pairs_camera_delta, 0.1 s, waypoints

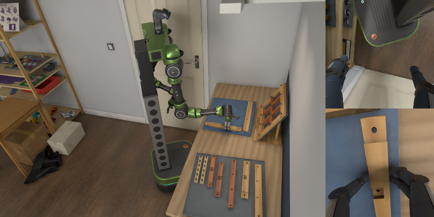R 538 147 2000, 13 79 61, -40 60 -69, 37, tips 0 -29 146, 12 26 147, -12 26 147. L 121 38 2455, 20 79 58, -95 1 32, 126, tips 0 75 145, 12 -74 147, -12 -74 147. Base. Camera 2205, -13 -79 -60

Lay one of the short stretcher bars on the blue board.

R: position x=+0 y=+0 z=+0 grip=-17 thumb thumb_x=+0 thumb_y=+18 thumb_z=-7 index index_x=+0 index_y=-10 index_z=-3 middle middle_x=+0 middle_y=-12 middle_z=-4 | L: position x=+1 y=+0 z=+1 | base forward=+0 left=+0 turn_left=+0.0
